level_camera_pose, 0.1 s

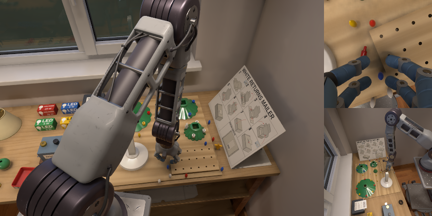R 12 831 494, 4 99 16, 96 0 -27, 23, tips 18 -19 147, 18 19 147, -18 19 146, -18 -19 146. Base. Camera 908, -1 73 69, 100 2 0
R503708374504599516596500473023t500500500i500500500m500500500r500500500 B500500500

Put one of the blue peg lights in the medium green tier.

R504707372500600504598501480023
